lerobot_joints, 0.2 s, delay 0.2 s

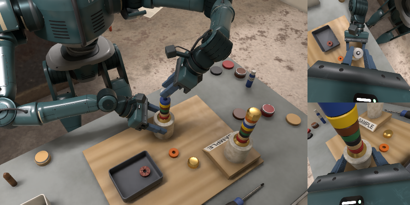R joints 59 15 -84 97 -141 36 -155, 448 167 70, 34 78 -53, 92 -40 1, 71. L joints 94 47 -85 87 -53 94 -80, 451 172 230, -31 -48 -82, -84 55 0, 30. Torso joints 363. Base. Camera 932 -81 784, -60 27 -75, 40 92 0
{"right_j1.pos": 59.3, "right_j2.pos": 14.6, "right_j3.pos": -84.4, "right_j4.pos": 97.4, "right_j5.pos": -141.2, "right_j6.pos": 36.0, "right_j7.pos": -154.9, "right_grip.pos": 65, "left_j1.pos": 94.0, "left_j2.pos": 47.5, "left_j3.pos": -84.5, "left_j4.pos": 86.6, "left_j5.pos": -53.2, "left_j6.pos": 93.5, "left_j7.pos": -79.9, "left_grip.pos": 27, "t1.pos": 362.8, "forward.pos": 0.0, "left.pos": 0.0, "turn_left.pos": 0.0}

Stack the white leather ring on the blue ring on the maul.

{"right_j1.pos": 59.4, "right_j2.pos": 14.5, "right_j3.pos": -84.4, "right_j4.pos": 97.4, "right_j5.pos": -141.2, "right_j6.pos": 36.2, "right_j7.pos": -154.9, "right_grip.pos": 56, "left_j1.pos": 93.7, "left_j2.pos": 47.5, "left_j3.pos": -84.6, "left_j4.pos": 86.7, "left_j5.pos": -53.4, "left_j6.pos": 93.2, "left_j7.pos": -80.1, "left_grip.pos": 0, "t1.pos": 362.8, "forward.pos": 0.0, "left.pos": 0.0, "turn_left.pos": 0.0}
